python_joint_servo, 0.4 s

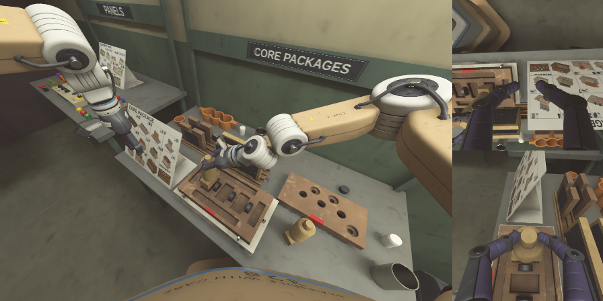R joints 94 17 -112 109 -25 -32 -154, 449 32 263, 49 59 -64, 77 -64 0, 22, tips 0 -18 145, 0 21 146. L joints 121 23 -124 81 -73 31 15, 458 265 327, 0 0 -100, 64 77 0, 24, tips 0 21 146, 0 -20 146. Torso joints 579. Base. Camera 98 -6 688, 67 -5 -74, -8 -100 0
right.servo_j([1.636, 0.301, -1.949, 1.895, -0.443, -0.562, -2.695])
right.gripper.move(0.022)
right.move_thumb(0.000, -0.018, 0.145)
right.move_index(0.000, 0.021, 0.146)
left.servo_j([2.109, 0.393, -2.158, 1.420, -1.278, 0.532, 0.265])
left.gripper.move(0.024)
left.move_thumb(0.000, 0.021, 0.146)
left.move_index(0.000, -0.020, 0.146)
torso.move(0.579)
base.move(0.000, 0.000, 0.000)

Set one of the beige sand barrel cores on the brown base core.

right.servo_j([1.620, 0.281, -1.955, 1.880, -0.445, -0.580, -2.691])
right.gripper.move(0.008)
right.move_thumb(0.000, 0.009, 0.131)
right.move_index(0.000, -0.020, 0.122)
